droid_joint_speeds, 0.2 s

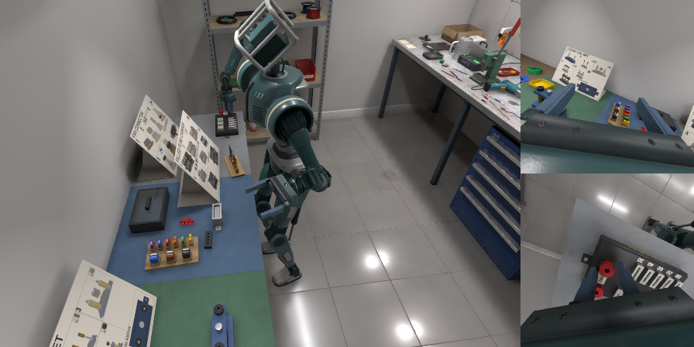R joints 24 121 -86 114 -75 29 141, 133 -561 72, 0 0 -100, -42 91 0, 36. L joints -23 5 78 140 -93 63 -31, 272 482 311, 99 11 -7, 11 -99 5, 110. Torso joints 484. Base. Camera 451 1157 1029, -21 -73 -65, -95 31 -4

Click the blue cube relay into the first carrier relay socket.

[0.02, 0.07, 0.02, 0.04, 0.05, 0.05, -0.04, 0.67, 0.00, 0.00, 0.00, 0.00, 0.00, 0.00, 0.00, 0.00, 0.000, 0.000, 0.000, 0.00]
